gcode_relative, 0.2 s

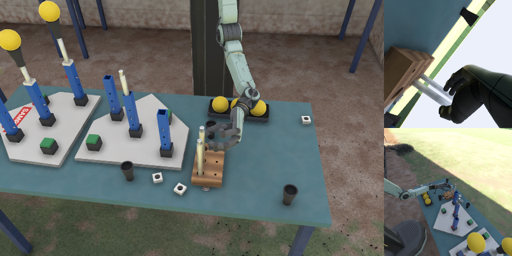R 751 -149 141, 27 -96 0, 96 27 0, 38, tips 19 27 148, 31 85 150, 8 85 150, -13 48 79. Base. Camera 1535 -266 991, -71 5 -71, 10 99 -3

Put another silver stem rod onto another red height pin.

G91 G1 X3.7 Y-12.3 Z0.2 A0.0 B0.0 C0.0 S38.7
